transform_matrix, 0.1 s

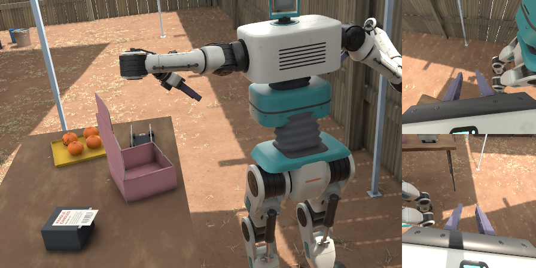R 389 -357 962, 35 60 -72, 86 -50 0, 40. L 325 285 973, 18 -67 -72, -97 -26 1, 39. Base. Camera -1405 680 1633, 88 -20 -42, -27 -96 -9
right matrix: 0.362 0.865 0.349 0.389 0.622 -0.502 0.600 -0.357 0.694 0.000 -0.720 0.962; gripper: 0.040
left matrix: 0.190 -0.966 0.175 0.325 -0.693 -0.258 -0.673 0.285 0.695 0.006 -0.719 0.973; gripper: 0.039
base: 0.000 0.000 0.000

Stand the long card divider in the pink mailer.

right matrix: 0.360 0.864 0.351 0.387 0.622 -0.503 0.600 -0.357 0.695 0.003 -0.719 0.962
left matrix: 0.188 -0.966 0.178 0.324 -0.693 -0.259 -0.672 0.285 0.696 0.003 -0.718 0.974
base: 0.011 0.000 0.000
